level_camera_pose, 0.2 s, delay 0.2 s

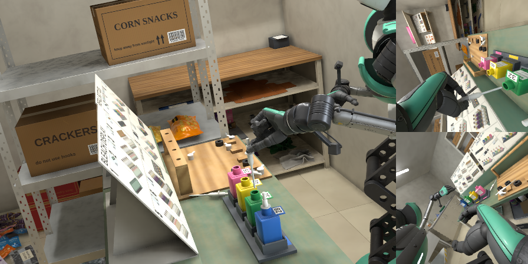R 396 524 1450, 28 1 -96, -96 1 -28, 51, tips 15 14 124, 24 80 126, 6 80 125, -10 40 66, -21 39 60. L 55 457 1082, -87 49 10, -8 5 -100, 2, tips 15 -33 124, 16 -55 125, 7 -45 63, -10 -43 56, -22 -41 51. Base. Camera 707, -6 34 94, 99 17 0
R599631612528501404404501472051t500500500i500500500m500500500r500500500l500500500 L514614521413549510492505400002t500500500i500500500m500500500r500500500l500500500 B500500500

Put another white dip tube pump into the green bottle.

Rm499499500 L514617521413548510492505400000t502484494i503516493
